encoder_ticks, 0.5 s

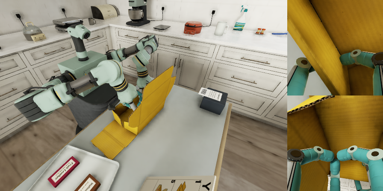R joints 117 36 -91 93 -102 96 75, 549 -125 101, 29 29 -91, -71 71 0, 7, tips 0 -11 132, 11 6 133, -9 5 133. L joints 117 20 -98 99 -108 101 -49, 500 46 23, 21 -2 -98, -10 -100 -1, 6, tips 0 17 131, -2 -4 132, -12 -4 131. Torso joints 76. Base. Camera 812 -484 555, -41 64 -64, 84 54 -1
3380,2461,1017,3110,883,3145,2904,7,0,-11,132,11,6,133,-9,5,133,3377,2278,929,3178,820,3198,1485,6,0,17,131,-2,-4,132,-12,-4,131,76,0,0,2048

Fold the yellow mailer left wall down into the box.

3240,2463,1141,3006,1059,3065,2747,1,0,-5,131,4,2,130,-3,1,130,3375,2277,929,3178,818,3196,1490,10,0,2,121,-22,12,108,10,6,112,76,0,0,2048
